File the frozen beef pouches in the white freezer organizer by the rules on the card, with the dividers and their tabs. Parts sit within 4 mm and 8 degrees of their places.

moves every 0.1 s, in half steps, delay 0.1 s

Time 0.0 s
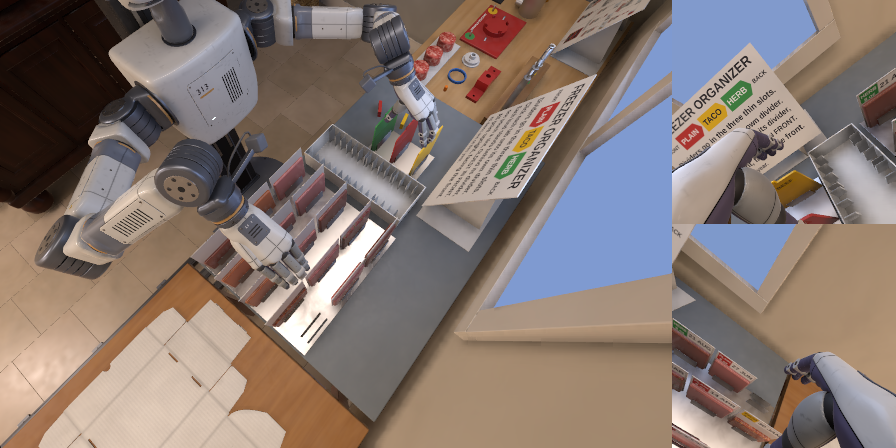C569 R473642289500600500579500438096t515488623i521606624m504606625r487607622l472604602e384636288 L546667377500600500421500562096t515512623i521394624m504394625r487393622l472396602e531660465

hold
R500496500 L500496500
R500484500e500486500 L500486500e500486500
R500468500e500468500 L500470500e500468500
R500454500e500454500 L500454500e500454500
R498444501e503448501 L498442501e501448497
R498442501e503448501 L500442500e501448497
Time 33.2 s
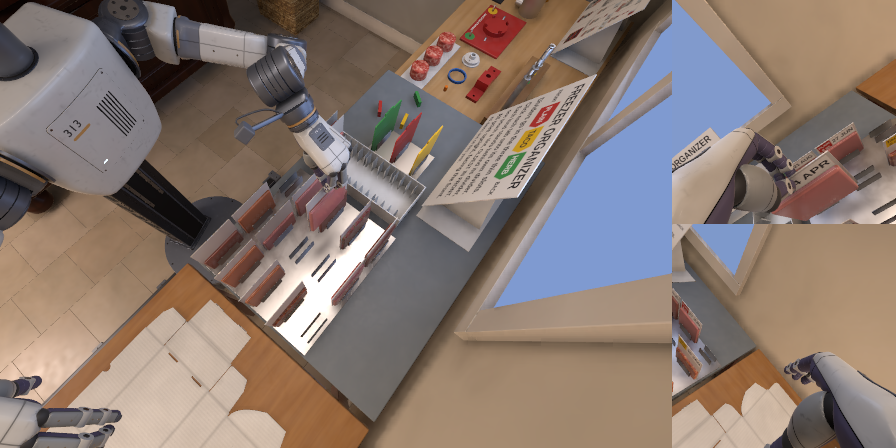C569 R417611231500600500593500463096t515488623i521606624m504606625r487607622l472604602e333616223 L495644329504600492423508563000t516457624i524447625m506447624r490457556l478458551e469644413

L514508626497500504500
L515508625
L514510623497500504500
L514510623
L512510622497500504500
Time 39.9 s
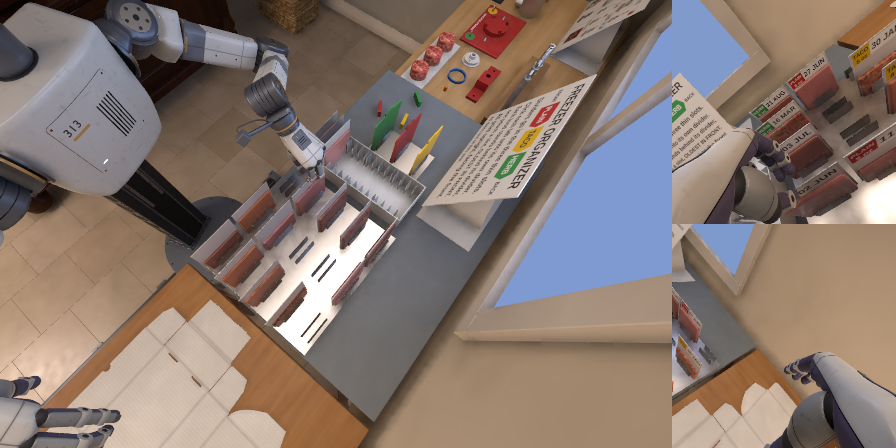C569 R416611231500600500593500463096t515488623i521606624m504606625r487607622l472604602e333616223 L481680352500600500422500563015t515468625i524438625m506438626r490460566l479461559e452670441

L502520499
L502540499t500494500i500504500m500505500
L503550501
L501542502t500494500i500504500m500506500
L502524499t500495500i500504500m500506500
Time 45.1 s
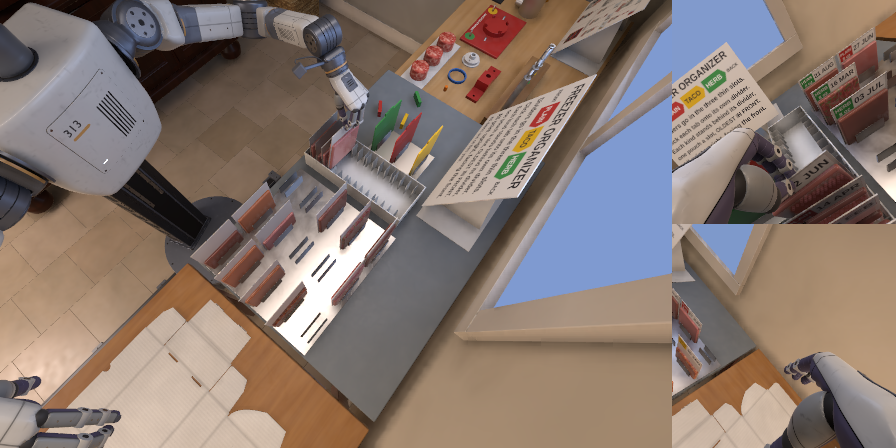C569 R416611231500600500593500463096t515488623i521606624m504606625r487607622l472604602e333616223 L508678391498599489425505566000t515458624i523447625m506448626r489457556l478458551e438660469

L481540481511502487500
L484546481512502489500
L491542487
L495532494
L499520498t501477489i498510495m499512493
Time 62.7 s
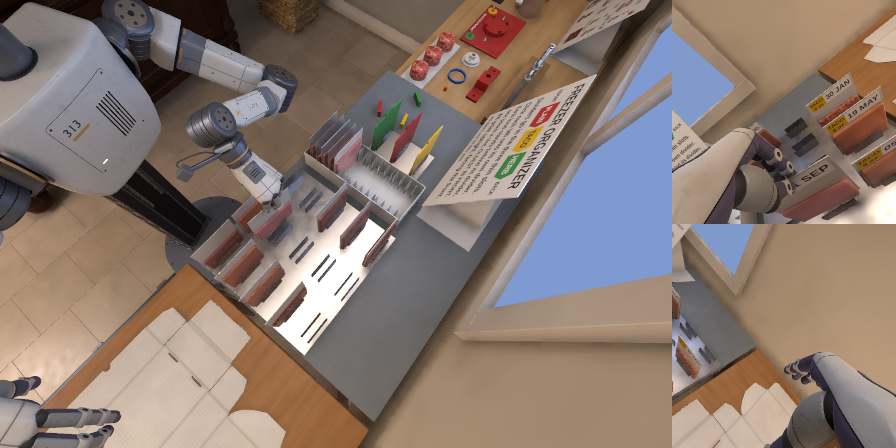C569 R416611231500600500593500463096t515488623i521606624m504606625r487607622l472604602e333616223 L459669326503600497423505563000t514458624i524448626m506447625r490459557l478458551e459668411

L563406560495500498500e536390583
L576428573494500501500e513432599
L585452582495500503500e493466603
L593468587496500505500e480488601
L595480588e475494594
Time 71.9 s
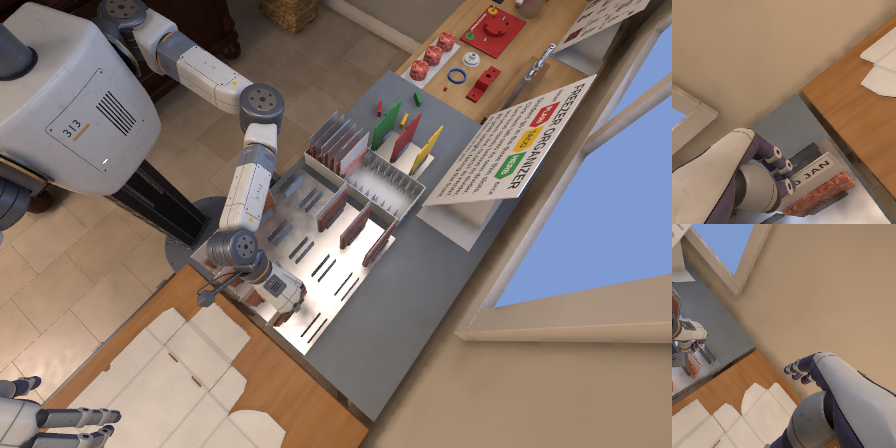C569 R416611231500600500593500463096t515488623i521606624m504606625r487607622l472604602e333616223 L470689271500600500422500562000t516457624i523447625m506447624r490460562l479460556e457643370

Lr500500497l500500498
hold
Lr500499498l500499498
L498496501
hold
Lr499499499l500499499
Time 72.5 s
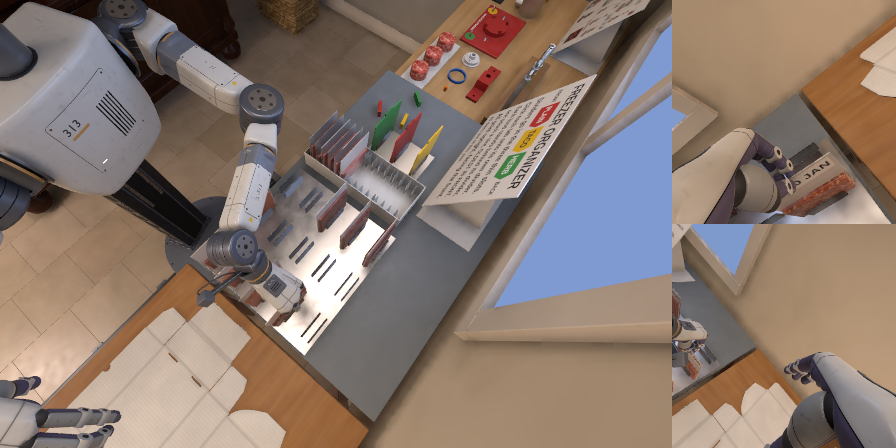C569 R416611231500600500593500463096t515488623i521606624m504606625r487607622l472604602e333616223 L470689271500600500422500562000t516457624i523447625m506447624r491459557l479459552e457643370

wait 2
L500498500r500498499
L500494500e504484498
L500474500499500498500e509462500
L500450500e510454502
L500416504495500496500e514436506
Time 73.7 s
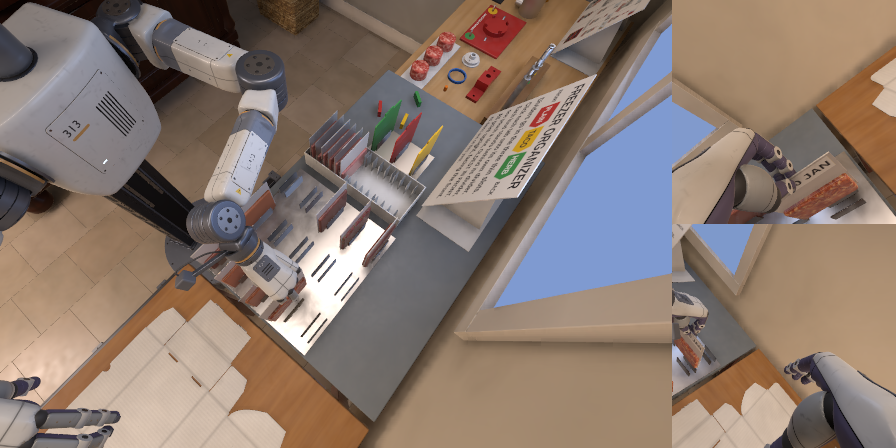C569 R416611231500600500593500463096t515488623i521606624m504606625r487607622l472604602e333616223 L472664275504600496422506562000t516457624i523447625m506447624r490457556l478458551e463624375

L554456605496500502500
L557470610
L559482614
L559484614499502503500
L559486614497502504500t505459474m498520488
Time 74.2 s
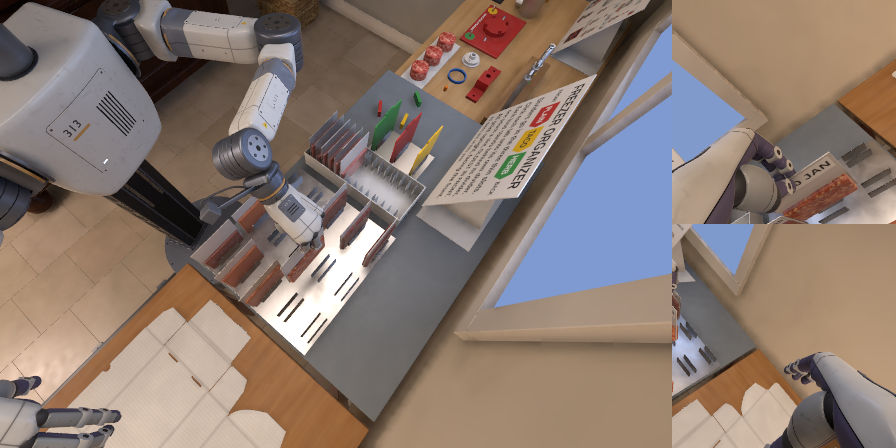C569 R417611231500600500593500463096t515488623i521606624m504606625r487607622l472604602e333616223 L484653299504600493422508562000t516457624i523447625m506447624r490457556l478458551e470623400

L559488614
L559488614496500502500
L559486614e487504606
L559486614497500504500e481500602
L559484614e477498598
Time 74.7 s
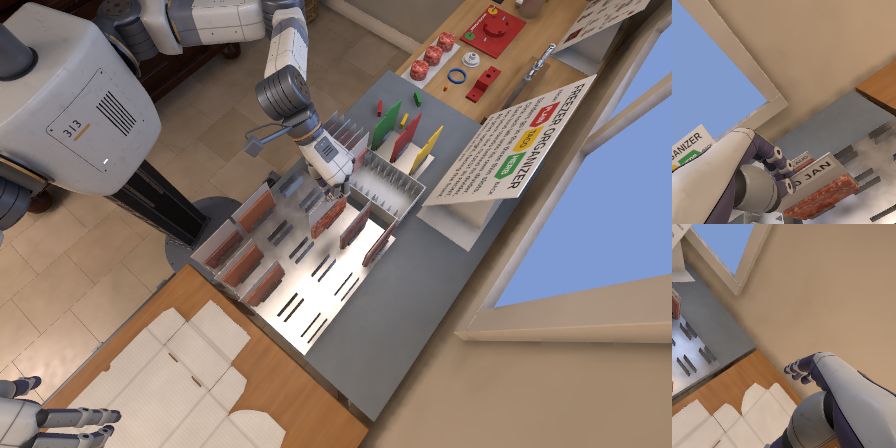C569 R417611231500600500593500463096t515488623i521606624m504606625r487607622l472604602e333616223 L498650326502600490422508562000t516457624i524448625m507447625r490457556l478458551e470626426

L559486614497500504500e473500591
L559486614
L559490614
L559498614498500501500
L555522606496500502500
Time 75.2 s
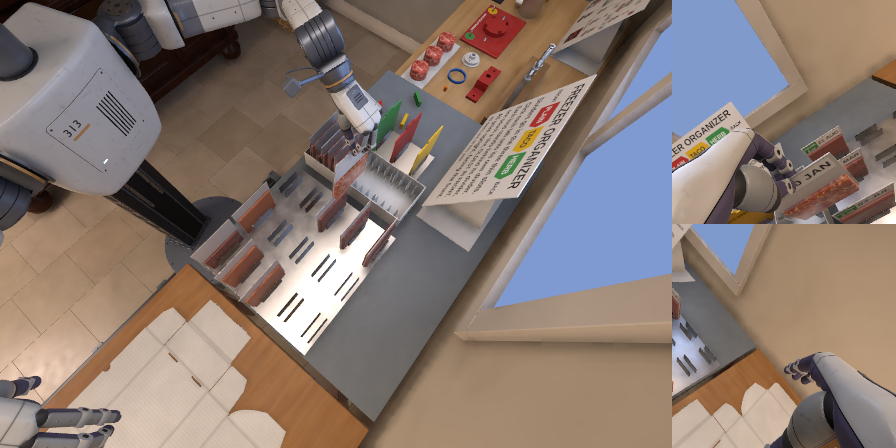C569 R417611231500600500593500463096t515488623i521606624m504606625r487607622l472604602e333616223 L512647353500599489422507562000t516457624i524448625m507447625r490457556l478458551e463626447

L550548596
L536578569
L523590544e476528533
L510580520e485522519
L502554508e490514512
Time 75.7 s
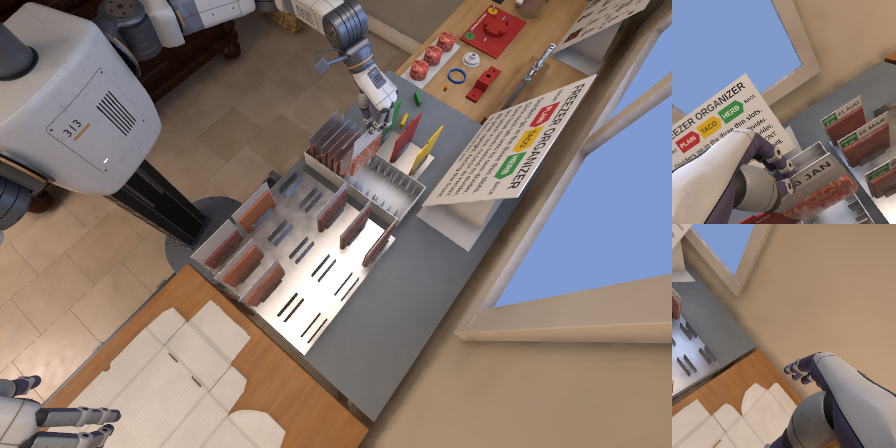C569 R417611231500600500593500463096t515488623i521606624m504606625r487607622l472604602e333616223 L522659373499599487422507562000t516457624i524448625m507447625r490457556l478458551e456632459

L498526501e496510505
Le500502500
hold
Lt504459474i494522489m497521487
L500500500
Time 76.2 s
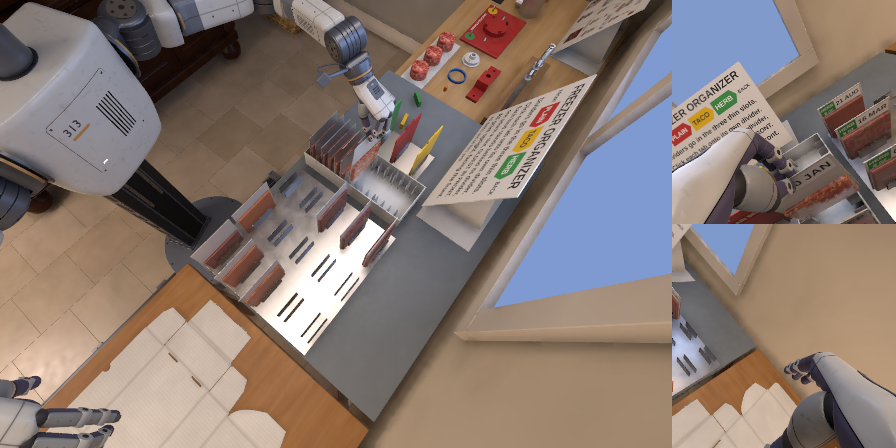C569 R416611231500600500593500463096t515488623i521606624m504606625r487607622l472604602e333616223 L523667374500599487422508562000t516457624i524448625m507447625r490457556l478458551e455634461

L498506505501498502500
L496516513501496502500
L497524520501494502500
L500528518
L506528512
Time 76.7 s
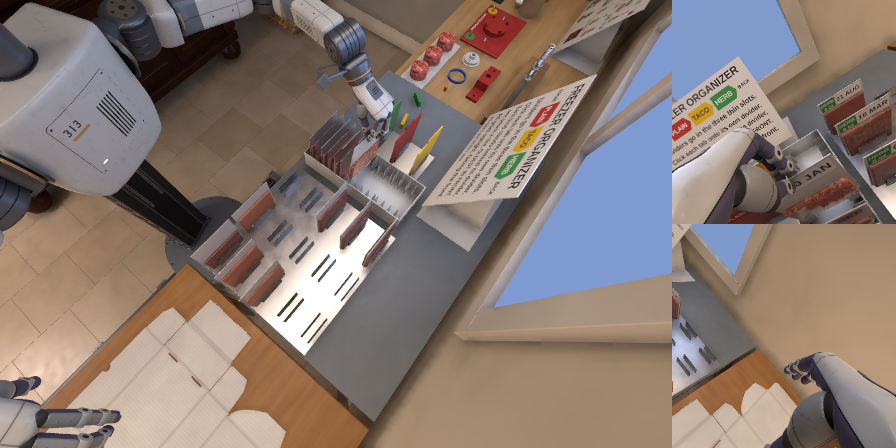C569 R416611231500600500593500463096t515488623i521606624m504606625r487607622l472604602e333616223 L522669376499599488421506561000t515457624i524448626m507447625r490457556l478458551e454634462

L507530510
L506530508502500499500
L505528504
L501522502501500497500
hold
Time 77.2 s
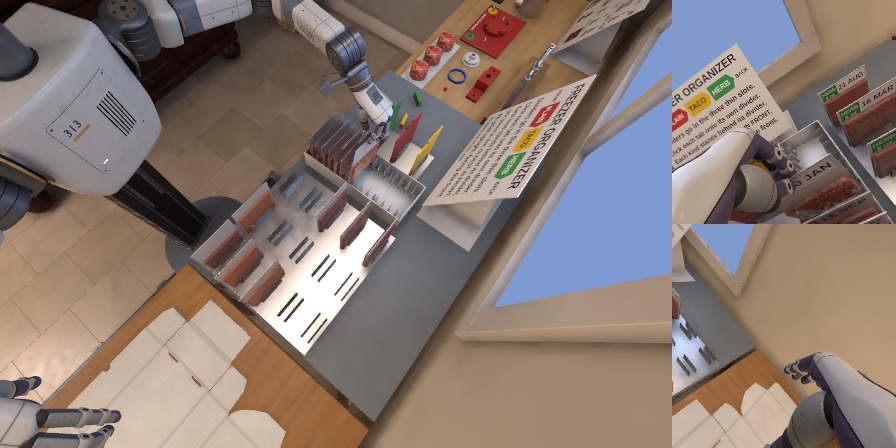C569 R417611231500600500593500463096t515488623i521606624m504606625r487607622l472604602e333616223 L523676378499599489420506560000t515457624i524448626m507447625r490457556l478458551e453636463

hold
hold
L493518490508498494500
L486534482514496488500
L482548478515496485500
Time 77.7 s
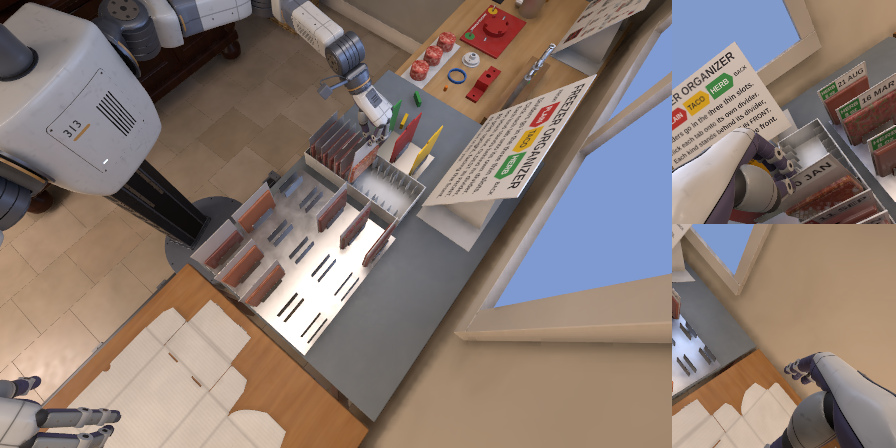C569 R416611231500600500593500463096t515488623i521606624m504606625r487607622l472604602e333616223 L523679378501599490420507560000t515457624i524448626m507447625r490457556l478458551e453637463

L485546483511498490500
L491538491506498495500
L496528497t503468482i495516492m498517490
L502512499t501488496i498506498m499506497
L503504496t500501500i499499500m500499500
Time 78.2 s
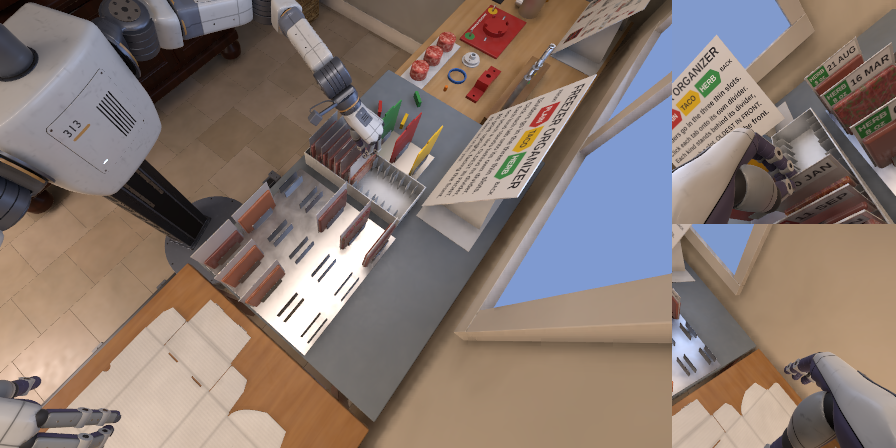C569 R417611231500600500593500463096t515488623i521606624m504606625r487607622l472604602e333616223 L521689375508600498419508558000t515457624i525448625m507447625r490457556l478458551e453640461

L503498496t500502500i499496500m501497500
Lt500504500i500495500m501495500
Lt500509499i500490499m500491499r500502504l501502502
Lt500508500i499493500m499494500r500501504l500501503
Lt500505500i499496500m499498500r500502507l501502505
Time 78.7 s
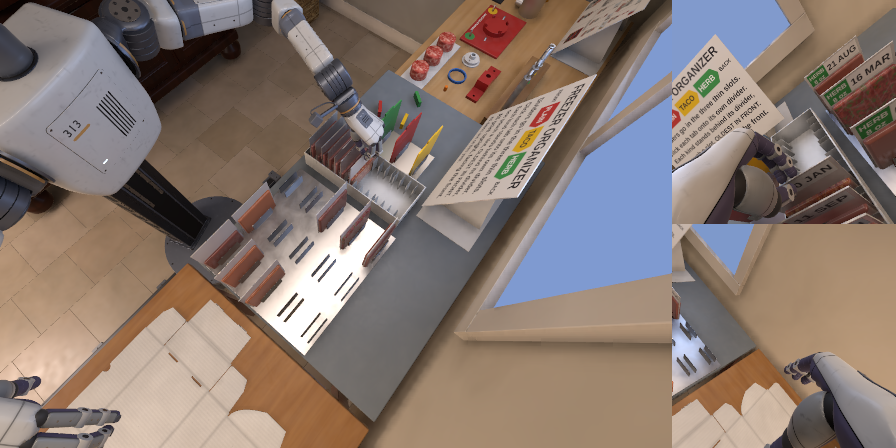C569 R416611231500600500593500463096t515488623i521606624m504606625r487607622l472604602e333616223 L521689374509600498419508558007t515464624i525442625m507440625r490458557l478458551e454641460

Ll500501503
Lr500500503
L500502500r500500502l500500502
Lr500500502
hold
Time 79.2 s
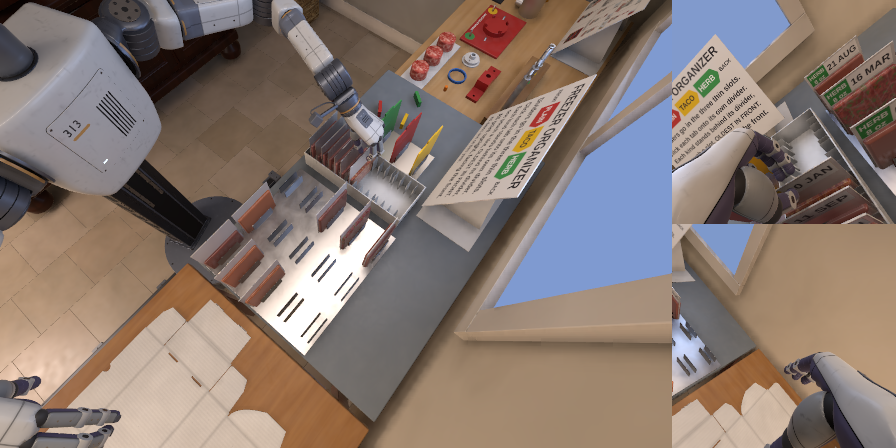C569 R416611231500600500593500463096t515488623i521606624m504606625r487607622l472604602e333616223 L521689374509600498419508558016t515469624i524438625m506438625r490459564l478460557e454641460

Lr500500501l500500502
Lr500500501
hold
L500488500
L500468500e500484504
L495436496e504472503
L483410484l501501500e508464498
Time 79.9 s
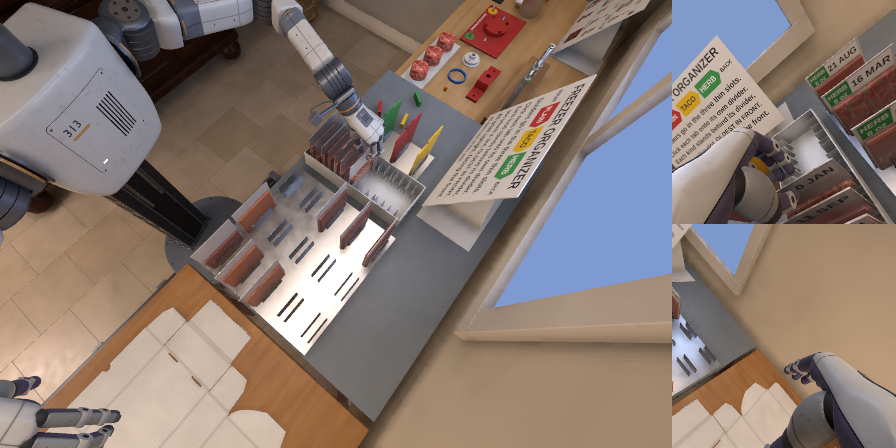C569 R417611231500600500593500463096t515488623i521606624m504606625r487607622l472604602e333616223 L521687374508600498419508558016t515469624i524438625m506438625r490460566l478460559e454640461

L458410463501502502500
L432440438
L414476421502502504500
L407494416500502504500
L405498412500502504500
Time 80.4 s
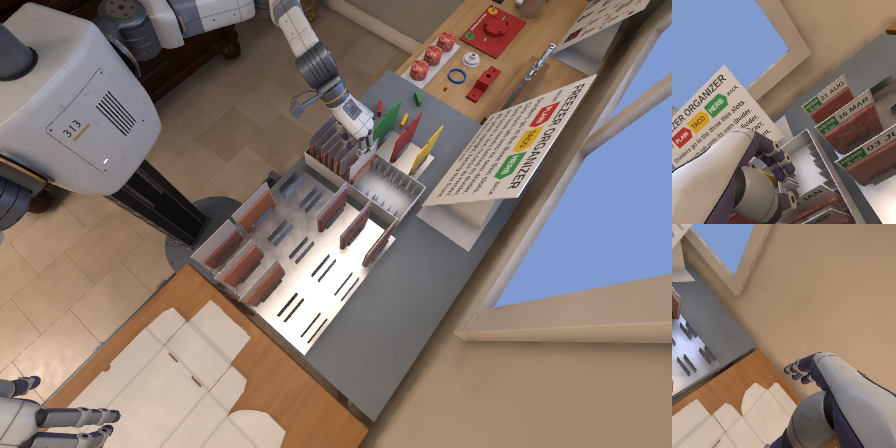C569 R416611231500600500593500463096t515488623i521606624m504606625r487607622l472604602e333616223 L510672365508600498420507559016t515469624i524438625m506438625r490460566l479461559e457635457

L403500413500502504500e531504439
L405500412502502504500e534502431
L403500413502504504500e533504420
L405500412e532504414
L405500412500502504500
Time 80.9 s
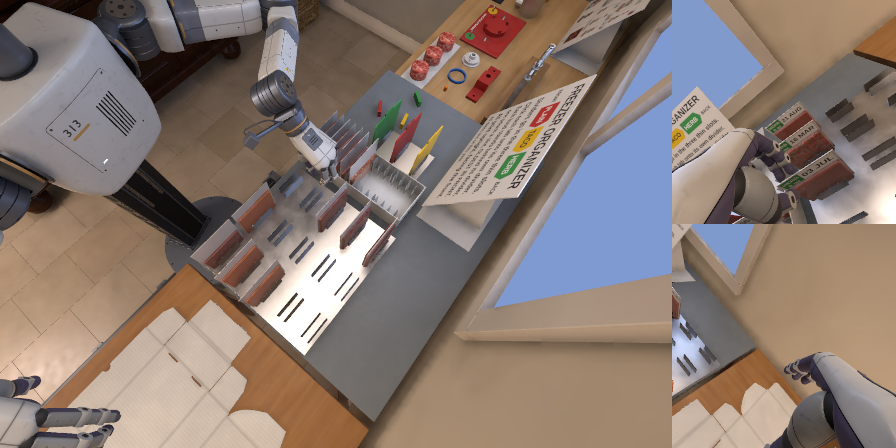C569 R416611231500600500593500463096t515488623i521606624m504606625r487607622l472604602e333616223 L487671344505600499421505561016t515469624i524438625m506438625r490460566l479461559e464636442

L405500412500502504500
L404500415
L404500415502502504500
L403500413502502504500e506500382
L405502412502502504500e498500379
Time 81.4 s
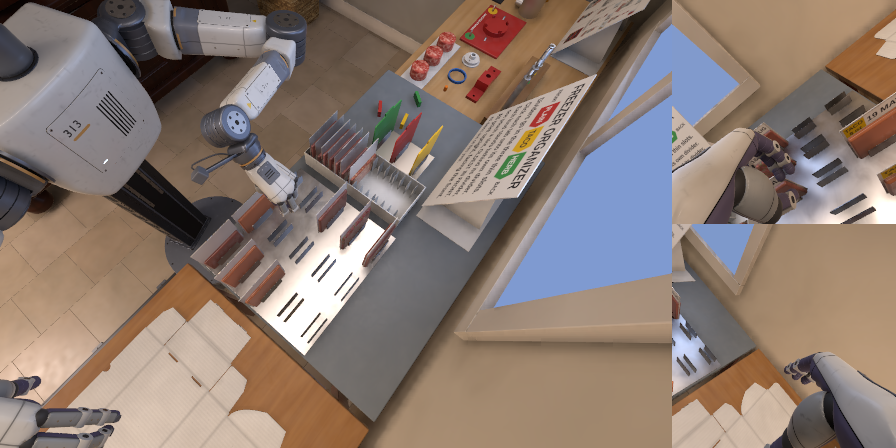C569 R416611231500600500593500463096t515488623i521606624m504606625r487607622l472604602e333616223 L464671323502600499422502562016t515469624i524438625m506438625r490460566l479461559e470638418

L406506414501502502500e488500378
L407520417501502502500e480512384
L416536424e473520397
L433544440e476522423
L455538460
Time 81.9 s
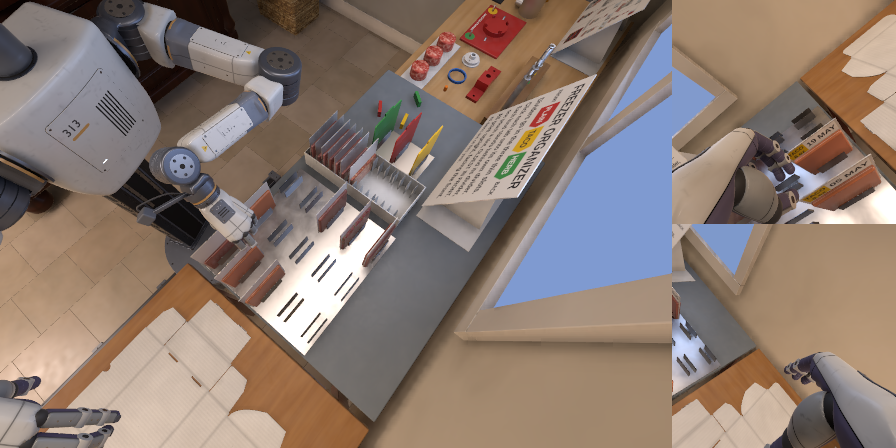C569 R416611231500600500593500463096t515488623i521606624m504606625r487607622l472604602e333616223 L442675303500600500422500563016t515469624i524438625m506438625r490460566l479461559e467639389

L476524479
L491510491498500501500
hold
L500500500
hold
